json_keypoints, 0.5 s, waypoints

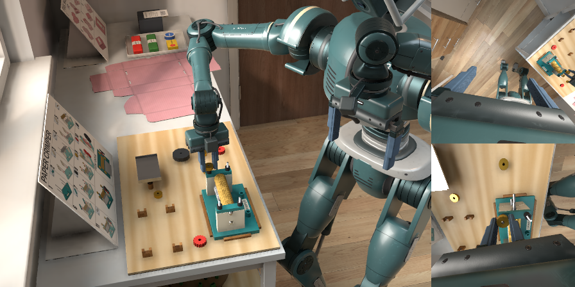R 360 -284 128, 0 0 -100, -93 36 0, 24. L 405 217 478, 0 0 -100, 0 -100 0, 110. Base. Camera 1103 657 1065, -51 -63 -58, -75 66 -4
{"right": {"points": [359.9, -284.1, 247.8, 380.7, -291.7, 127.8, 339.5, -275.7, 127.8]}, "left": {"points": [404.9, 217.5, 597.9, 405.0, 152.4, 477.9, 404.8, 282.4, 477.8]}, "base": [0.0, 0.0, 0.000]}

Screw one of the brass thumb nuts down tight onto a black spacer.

{"right": {"points": [359.8, -284.0, 247.8, 387.5, -294.5, 127.8, 332.4, -272.6, 127.8]}, "left": {"points": [404.9, 217.6, 597.8, 404.9, 152.5, 477.8, 404.8, 282.5, 477.7]}, "base": [-0.2, -0.1, 0.000]}
